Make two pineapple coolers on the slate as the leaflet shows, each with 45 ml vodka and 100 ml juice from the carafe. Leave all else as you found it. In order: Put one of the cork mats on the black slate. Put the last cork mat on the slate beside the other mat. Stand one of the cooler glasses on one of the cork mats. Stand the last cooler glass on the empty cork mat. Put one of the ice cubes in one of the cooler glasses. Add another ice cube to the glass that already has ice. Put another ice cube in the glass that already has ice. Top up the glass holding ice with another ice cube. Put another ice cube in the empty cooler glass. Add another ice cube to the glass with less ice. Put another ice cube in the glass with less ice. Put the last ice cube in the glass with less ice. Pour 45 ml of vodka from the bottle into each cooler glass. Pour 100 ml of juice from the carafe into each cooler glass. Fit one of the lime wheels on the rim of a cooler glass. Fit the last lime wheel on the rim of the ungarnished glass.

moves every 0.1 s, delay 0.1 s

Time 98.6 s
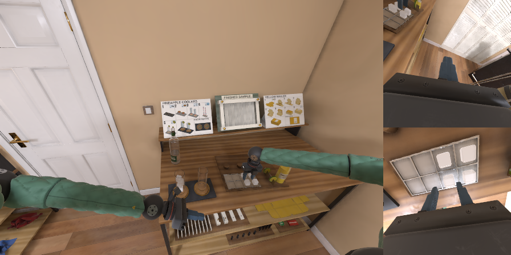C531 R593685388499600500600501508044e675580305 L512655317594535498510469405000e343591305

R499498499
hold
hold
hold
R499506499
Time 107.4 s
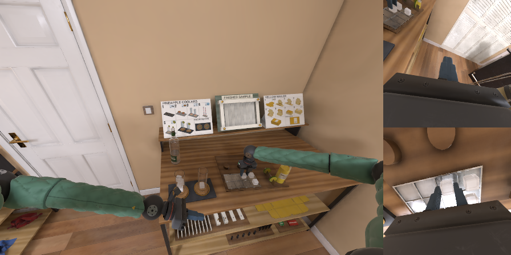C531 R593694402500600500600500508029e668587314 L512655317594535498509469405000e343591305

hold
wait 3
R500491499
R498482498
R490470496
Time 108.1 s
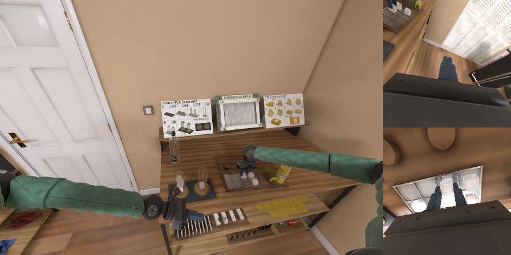C531 R593693402500600500600500508028e668587313 L512655317594535498509469405000e343591305

R480462493
R467464489e494496511
R457471486e489500517
R452473486e486504520
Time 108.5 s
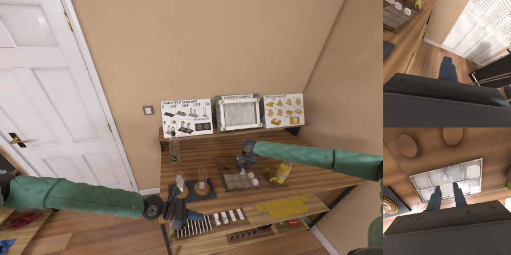C531 R585679400500600500600500508028e669584314 L512655317594535498509469405000e343591305

R453472485e485505520
R455470485e485504520
R457469486e484503521
R457468485
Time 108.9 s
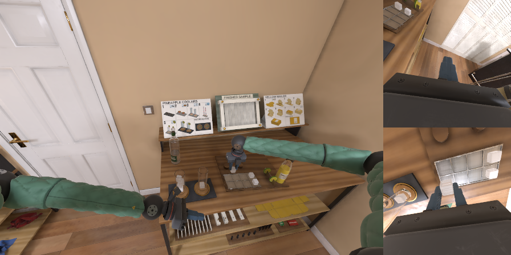C531 R565667394500600500600500508028e665584320 L512655317594535498509469405000e343591305

R456466485
R457468486
R456468486
R454471486e472503529
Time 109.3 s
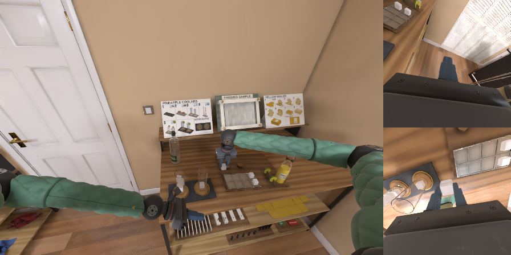C531 R546654388500600500600500508028e657585329 L512655317594535498509469405000e343590305

R452476485e468503531
R452485485e465506531
R455495486
R466501489
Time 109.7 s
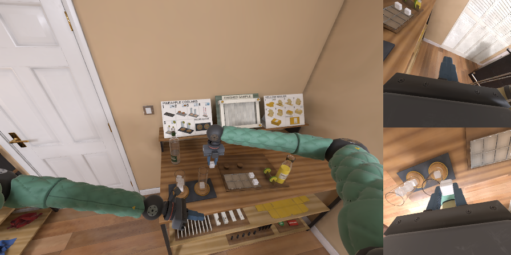C531 R527644382500600500600500508028e646586341 L512655317594535498509469405000e344590305

R480505493
R492504496
hold
hold
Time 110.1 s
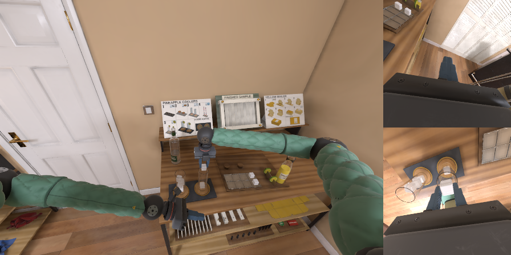C531 R517646379500600500600500508028e639589346 L512655317594535498509469405000e345590306

hold
R499505499
R499511499
R499514499
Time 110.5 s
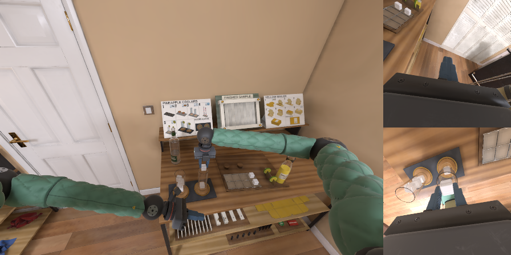C531 R517647379500600500600500508028e638589346 L512655317594535498509469405000e344590306

R499512499501500500510
R500506499501500500508
R500501498
hold
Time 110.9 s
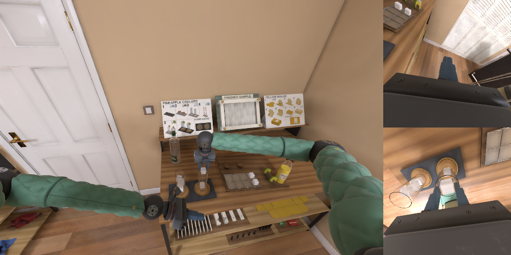C531 R517653379500600500600500508038e638592345 L512655317594535498509469405000e344590306

R499497499
R501491499
R507486499500500500508
R524489501
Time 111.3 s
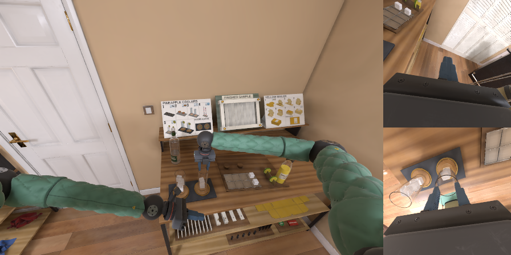C531 R517651379500600500600500508036e639591345 L512655317594535498509469405000e344590306

R541496503e529488479
R551502503e533488473
R555506504e534491469
R553513504e530493470
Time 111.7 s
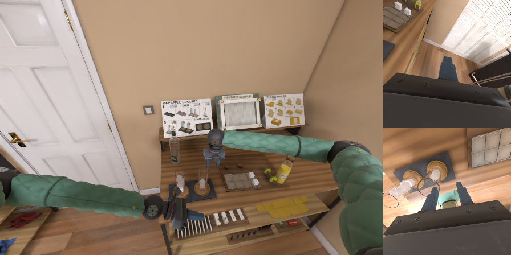C531 R533650381500600500600500508044e651586336 L512655317594535498509469405000e345590306

R549518505e525493473
R548522505
R548525505
R548526504
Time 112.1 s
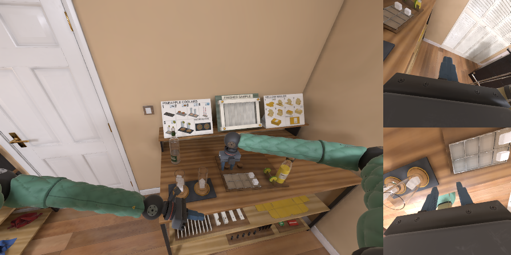C531 R555658384500600500600500508044e664582322 L512655317594535498509469405000e343590306

R549526504
R547525504
R547524505
R549524505
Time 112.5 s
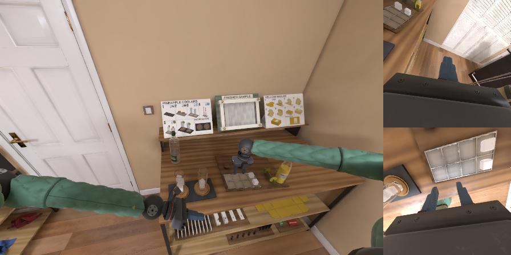C531 R576670386500600500600500508044e672580310 L512655317594535498509469405000e343590306

R548522505
R546520504
R544520503e504496493
R532513502
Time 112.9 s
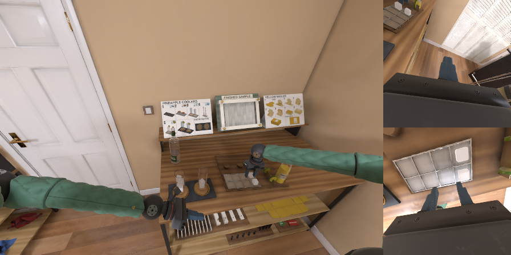C531 R598681389500600500600500508044e677578301 L512655317594535498510469405000e343591305

R521507502
R509503500
hold
hold
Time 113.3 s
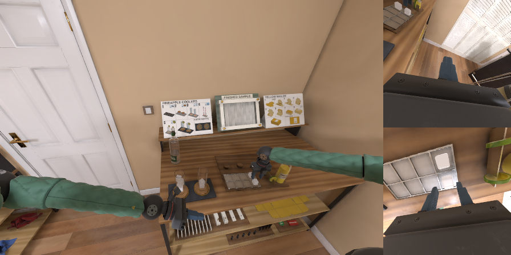C531 R608685390500600500600500508044e678576299 L511655317594535498510469405000e343591305

hold
R500506499
R501513498
R501516498
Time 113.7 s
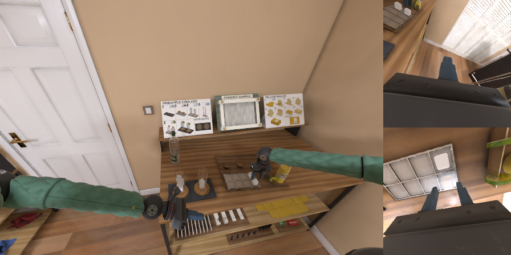C531 R608688390500600500600500508044e678576299 L512654317594535498509469405000e343591305

R500515499500500500474
R499510499
R499503499
R500499499
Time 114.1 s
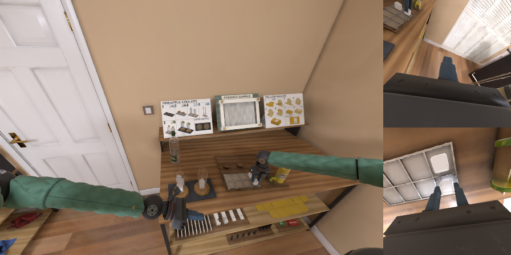C531 R608694390500600500600500508029e677579301 L512655317594535498510469405000e343591305

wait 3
R499499499
hold
hold
R499491499
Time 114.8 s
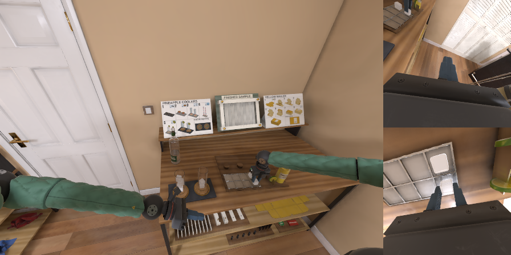C531 R608694390500600500600500508028e677579301 L512655317594535498509469405000e343591305

R497483498
R489472497
R478466496
R464469495
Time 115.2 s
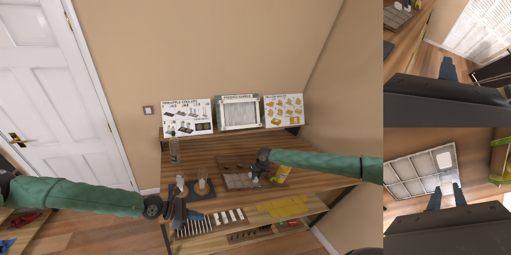C531 R605685389500600500600500508028e678577299 L511654317594535498509469405000e343591305

R453475494
R451478494e486509524
R451475494e485507525
R451472494e484507526
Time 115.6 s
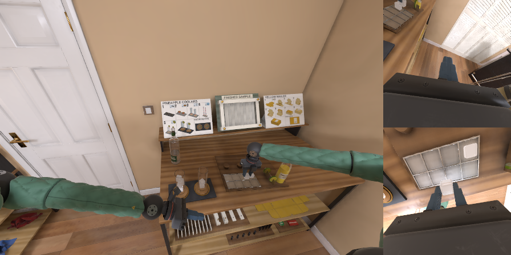C531 R586675387500600500600500508028e675579305 L512655317594535498509469405000e343591305

R453472493
R453470494
R452470494
R453471494
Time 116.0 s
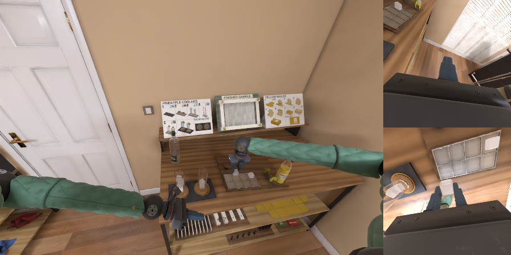C531 R566663385500600500600500508028e669581314 L512655317594535498509469405000e343591305

R452471494e474507533
R453471495e472504534
R452473494
R450475493
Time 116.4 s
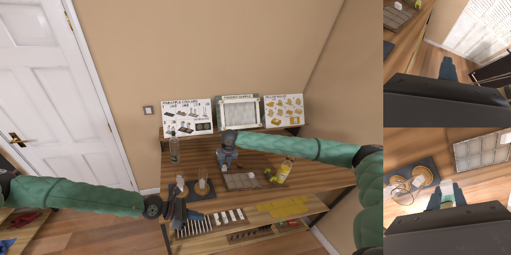C531 R545651383500600500600500508028e660583327 L512655317594535498509469405000e344591305

R449479493
R450487493
R453495493e463509531
R467502494
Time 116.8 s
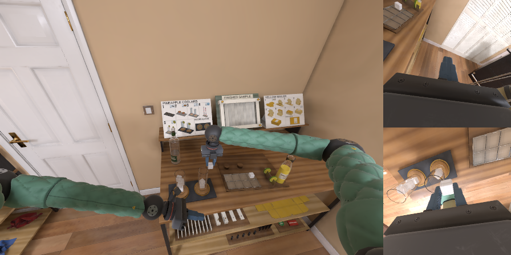C531 R524644380500600500600500508028e646587341 L512655317594535498509469405000e344590305

R481505496
R492504497 L502498497
hold
hold
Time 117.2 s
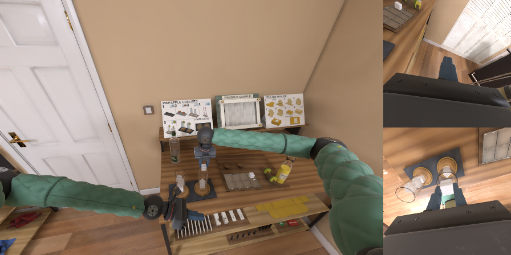C531 R517646379500600500600500508028e639589346 L512655317594535498509469405000e345590306

hold
R499505499
R499511499
R499514499
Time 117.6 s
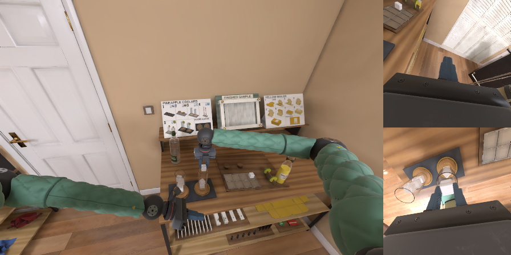C531 R517648379500600500600500508028e638589346 L512655317594535498509469405000e344590306

R499513498500500500510
R500507498500500500508
hold
hold
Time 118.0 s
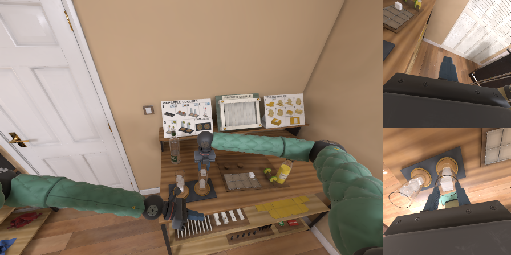C531 R517653379500600500600500508036e638592345 L512655317594535498509469405000e344590306

R499497499
R501492499
R507486501500500500508
R524489505
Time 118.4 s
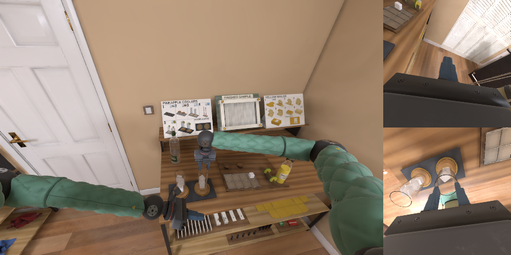C531 R517651379500600500600500508036e639591345 L512655317594535498509469405000e344590306

R541496509e526489481
R550503511e530489476
R553506513e531491473
R552512513e527494474
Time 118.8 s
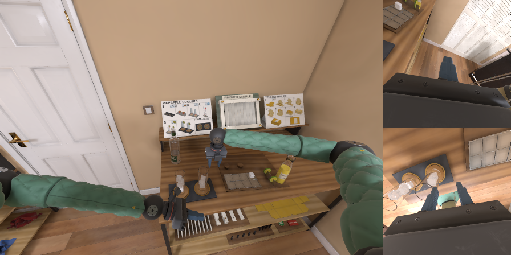C531 R536650384500600500600500508044e650586337 L512655317594535498509469405000e344590306

R549517513e523496476
R547521512e519498478
R547524512e516499480
R547526512e514499482
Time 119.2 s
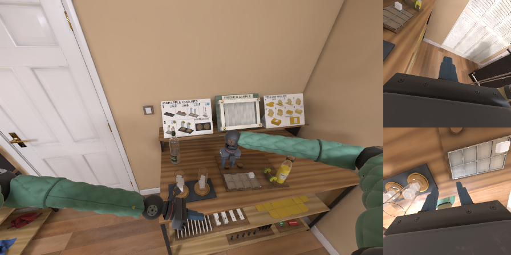C531 R557659390500600499600501508044e662583325 L512655317594535498509469405000e343591305

R548526511
R547525511
R548524512
R548524511
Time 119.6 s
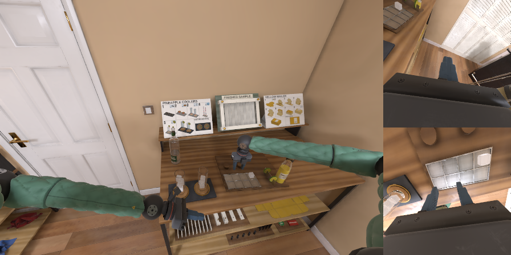C531 R579671396500600499600500508044e669582315 L512655317594535498509469405000e343590305

R547523511
R546522511
R542519510e501500498
R533514508
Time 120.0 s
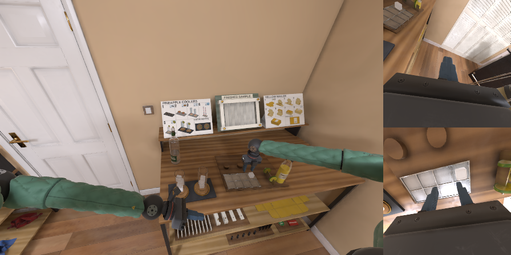C531 R599682401499600499600501508044e672581309 L512655317594535498510469405000e343591305

R520506505
R509503501
hold
hold
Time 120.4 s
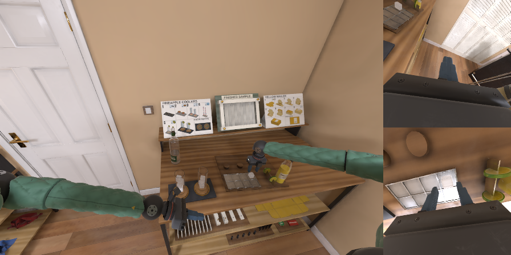C531 R607686404500600499600501508044e673581307 L511655317594535498510469405000e343591305

hold
hold
R499506499
R499513498
R499516498
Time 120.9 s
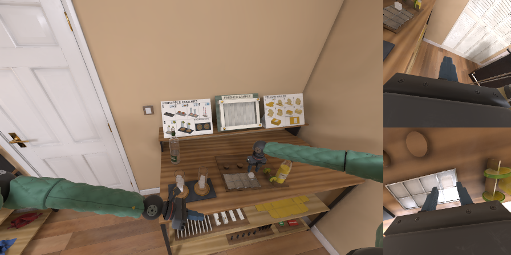C531 R607687404500600500600500508044e673581308 L512655317594535498509469405000e343591305

R500514499501500500474
R500509499
R500503498
R499500498
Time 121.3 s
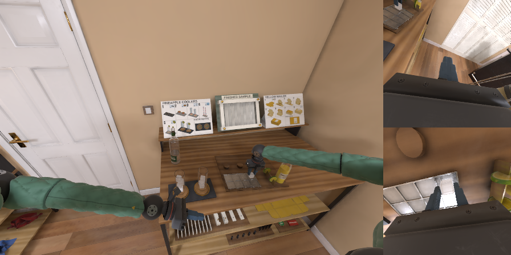C531 R607693404500600500600500508029e672584308 L512655317594535498509469405000e343591305

hold
hold
hold
hold
hold
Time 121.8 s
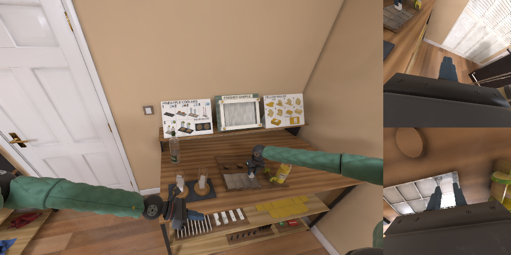C531 R607693404500600500600500508028e672584309 L512655317594535498509469405000e343591305

R500493499
R498484499
R489471496
R477465492
R464469489
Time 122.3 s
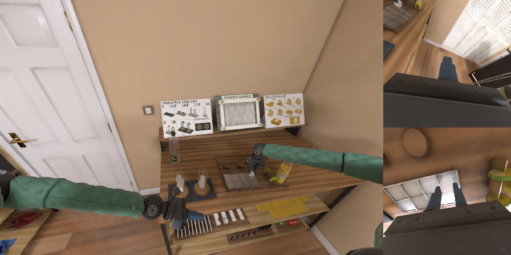C531 R605687403500600500600500508028e673582307 L511655317594535498509469405000e343591305

R455476487e490504516
R451476486e487504520
R453475486e487505519
R453473486e486505520
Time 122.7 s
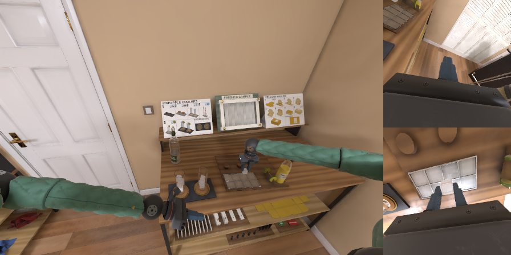C531 R587676398500600500600500508028e671581311 L512655317594535498509469405000e343591305

R454472486e485506521
R454470487e483506523
R454470486e481505525
R454471486e479506526
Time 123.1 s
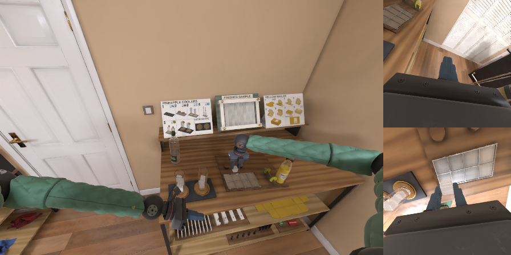C531 R567664393500600500600500508028e667582318 L512655317594535498509469405000e343591305

R454471487e478505527
R453471487e475505529
R453473487e473505530
R452476486
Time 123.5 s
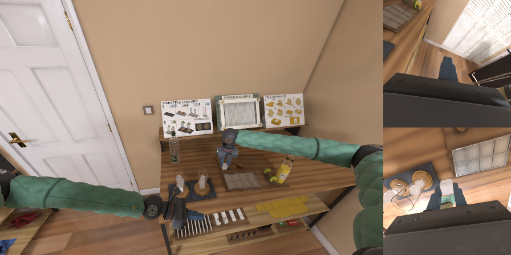C531 R547652387500600500600500508028e659583328 L512655317594535498509469405000e343591305

R450479486
R452488486
R454496487
R467502491e471509521
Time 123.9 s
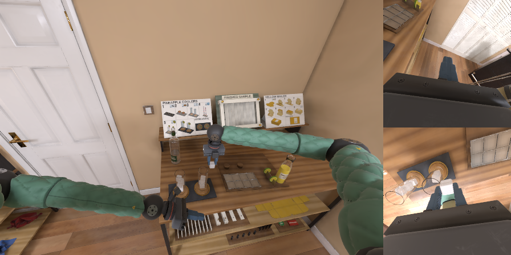C531 R526644381500600500600500508028e646586341 L512654317594535498509469405000e344590306

R481506495e481506513
R492504497
hold
R499498498
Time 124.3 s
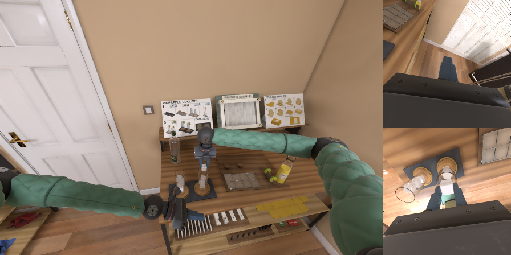C531 R517646379500600500600500508028e639588346 L512655317594535498509469405000e345590306

hold
R499499499
R499505499 L501498498498499499500
R499511499 L502497498496498498500
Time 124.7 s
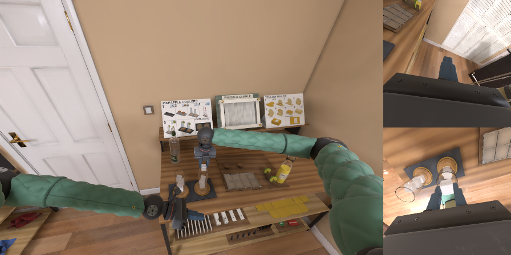C531 R517646379500600500600500508028e638589346 L512654317594535498509469405000e344590306

R499513499 L501496497492495495500
R500511498500500500510 L501495498489493493500
R500507498500500499508 L500496498486493491500
R499500499 L501495499486493491500
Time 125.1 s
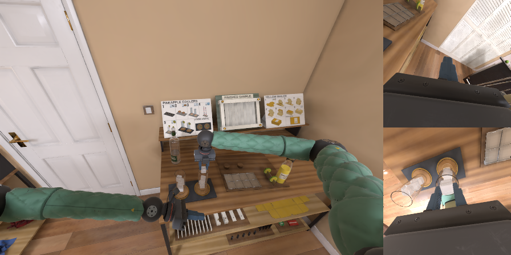C531 R517652379500600500600500508028e638591345 L512654317596528501513457410000e341602297

R498493500 L500495499486492491500
R499489504502499501540 L501495500485491491500
R499494512506496504540 L501496500485492491500
R498501520510493507540 L501495500486492490500
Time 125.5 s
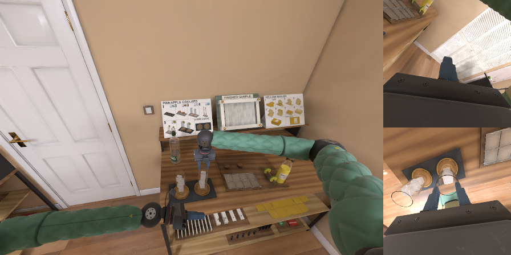C531 R517650380500600501600500508038e639591346 L513652317598516507516437424000e339621281

R497506526512491508540 L500495500486492490500
R496508529514491508540e505505494 L500495500486492491500
R496511533514491509528e505505494 L500496501485492491500
R496512535514490509500e505508493 L499496501486492491500
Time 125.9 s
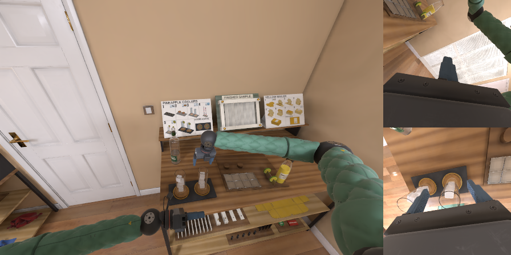C531 R515653392488598517597509521103e642592343 L513651318599505516513420442000e341636267

R497511534515490509500e505507493 L499496501485492490500
R498508531515490509500e506507492 L499495501485492491500
R499506526514490509500 L499496500486492491500
R500504522514491509500 L499496501486491491500
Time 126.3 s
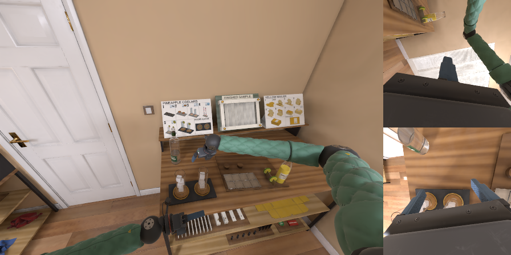C531 R514658406471590533591515538110e646594339 L513650319596497527507407463000e344647255

R499501516515491509500 L499497500486492491500
R497500512515490509500 L499496500488493492500
R493502511514490509500 L499497500491495494500
R489502511514491509500 L499498500494496496500
